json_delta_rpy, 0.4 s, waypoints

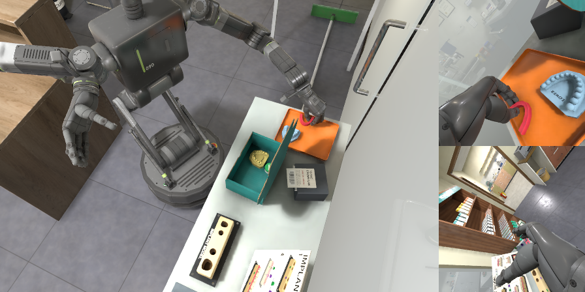R 403 -366 522, 100 -2 -10, -6 -93 -36, 96, tips 15 -12 123, 21 106 124, 4 106 125, -13 107 122, -28 104 102. L 548 382 20, 4 7 -100, -99 -11 -4, 8, tips 15 -33 125, 24 -56 126, 6 -56 126, -10 -40 66, -22 -39 60. Base. Camera 900 -376 1135, -41 30 -86, 67 74 -5

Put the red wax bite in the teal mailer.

{"right": {"position": {"x": 1.2, "y": 0.7, "z": -0.1}, "rotation": {"roll": 0.1, "pitch": -0.2, "yaw": 0.1}}, "left": {"position": {"x": -0.5, "y": 0.2, "z": 6.6}, "rotation": {"roll": 0.0, "pitch": 0.0, "yaw": -0.5}, "grip": 0.00, "thumb": {"thumb_x": 1.0, "thumb_y": -14.2, "thumb_z": -4.6}, "index": {"index_x": -1.3, "index_y": 6.0, "index_z": -2.5}, "middle": {"middle_x": 0.0, "middle_y": 4.0, "middle_z": -3.0}, "ring": {"ring_x": 0.0, "ring_y": 0.0, "ring_z": -4.2}, "little": {"little_x": 1.6, "little_y": 0.0, "little_z": -4.2}}, "base": {"forward": -0.1, "left": 0.0, "turn_left": 0.0}}
